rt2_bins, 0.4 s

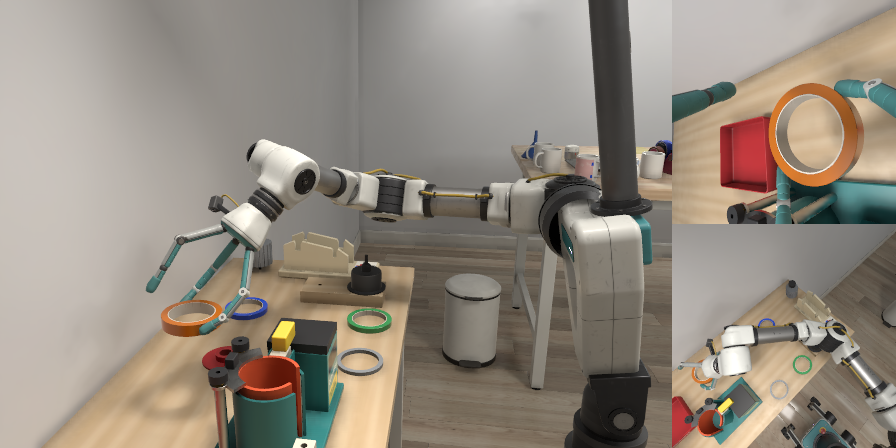R 729 182 190, 53 53 -67, -47 -47 -75, 109, tips 0 -59 200, 54 30 199, -54 30 199. Base. Camera 285 955 596, 22 -93 -30, -98 -22 -2

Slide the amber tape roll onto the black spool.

0 100 66 165 128 129 119 119 128 128 128 126 128 128 130 127 129 128 128 128
